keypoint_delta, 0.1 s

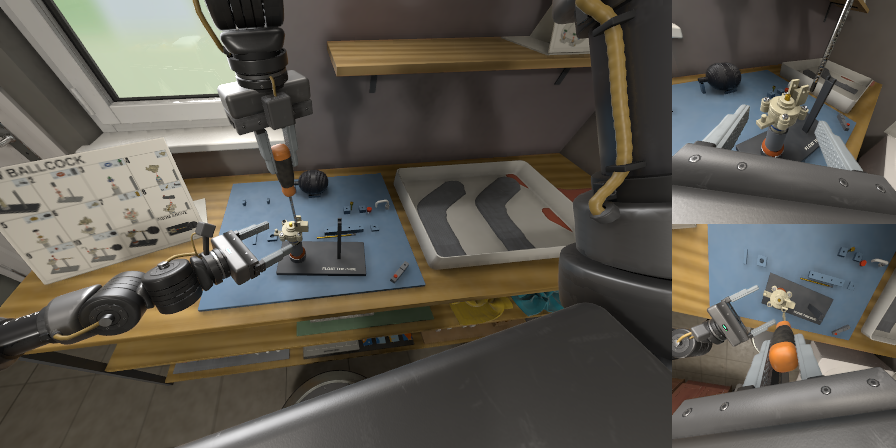R -91 221 328, 1 100 1, 84 -2 55, 28. L -143 422 317, 70 23 68, 70 -1 -71, 87. Base. Head -16 50. Camera 1399, 0 76 65, 100 0 0

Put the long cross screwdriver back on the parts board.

R501500500523499516476500485 L487477494499499501495523495 B500500500
